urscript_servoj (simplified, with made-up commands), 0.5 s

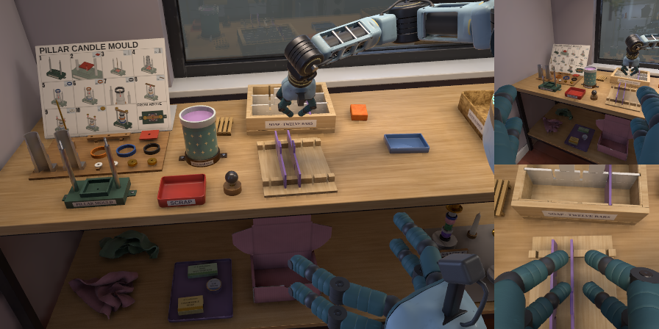R joints 72 50 -81 100 -131 103 27, 518 -324 164, 18 -51 -84, -94 -34 0, 15, tips 19 -15 131, 19 16 131, -19 14 131, -19 -14 131. L joints -28 19 67 129 124 -86 36, 316 358 348, 70 -71 -8, -72 -70 -2, 112, tips 19 66 131, 19 -66 131, -19 -66 131, -19 66 131. Torso joints 740. Base. Camera 319 673 677, 27 -78 -57, -95 -30 -5
right: servoj([1.2596, 0.8692, -1.4170, 1.7507, -2.2791, 1.8015, 0.4786])
right: rq_move(221)
right: set_thumb([0.019, -0.015, 0.131])
right: set_index([0.019, 0.016, 0.131])
right: set_middle([-0.019, 0.014, 0.131])
right: set_ring([-0.019, -0.014, 0.131])
left: servoj([-0.4846, 0.3305, 1.1729, 2.2587, 2.1597, -1.4945, 0.6242])
left: rq_move(0)
left: set_thumb([0.019, 0.066, 0.131])
left: set_index([0.019, -0.066, 0.131])
left: set_middle([-0.019, -0.066, 0.131])
left: set_ring([-0.019, 0.066, 0.131])
set_torso([0.740])
set_base([0.000, 0.000, 0.0000])

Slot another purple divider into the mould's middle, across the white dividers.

right: servoj([1.2221, 0.7778, -1.4393, 1.7335, -2.3054, 1.8028, 0.5536])
right: set_index([0.019, 0.015, 0.131])
right: set_middle([-0.019, 0.014, 0.130])
right: set_ring([-0.019, -0.014, 0.130])
left: servoj([-0.4846, 0.3301, 1.1735, 2.2586, 2.1606, -1.4952, 0.6239])
set_base([0.000, 0.000, -0.0001])
